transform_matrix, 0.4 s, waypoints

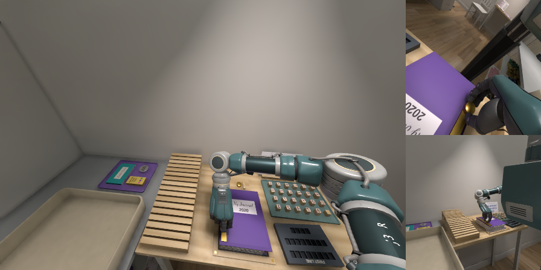R 390 -79 74, 1 0 -100, -100 1 -1, 17, tips 14 30 124, 24 63 125, 6 62 124, -9 41 60, -21 40 55. Base. Camera 143 -2 610, 84 0 -55, 0 -100 0
matrix: -0.014 -1.000 0.010 0.390 -1.000 0.014 -0.001 -0.079 0.001 -0.010 -1.000 0.074; gripper: 0.017; thumb: 0.014 0.030 0.124; index: 0.024 0.063 0.125; middle: 0.006 0.062 0.124; ring: -0.009 0.041 0.060; little: -0.021 0.040 0.055
base: 0.000 0.000 0.000

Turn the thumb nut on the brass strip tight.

matrix: -0.844 -0.536 0.009 0.390 -0.536 0.844 -0.002 -0.081 -0.007 -0.006 -1.000 0.074; gripper: 0.002; thumb: 0.018 0.051 0.116; index: 0.022 0.051 0.121; middle: 0.006 0.053 0.120; ring: -0.010 0.041 0.057; little: -0.021 0.041 0.052
